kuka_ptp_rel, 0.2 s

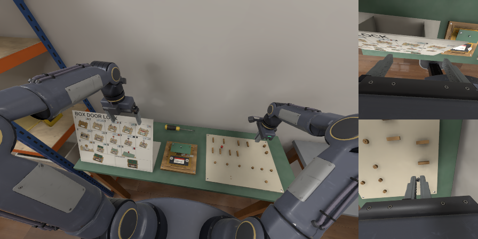R joints 20 40 6 80 -28 58 -90, 530 -362 959, 0 0 -100, 100 -1 0, 8. L joints 1 6 0 97 -21 78 4, 404 298 1152, 0 0 -100, 0 -100 0, 110. Torso joints 577. Base. Camera 51 11 1590, 66 10 -74, 14 -99 0

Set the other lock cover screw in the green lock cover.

R: PTP_REL {A1 -4.75, A2 -1.32, A3 -0.23, A4 5.70, A5 -0.99, A6 -2.34, A7 6.68}
R: GRIP(0.0)
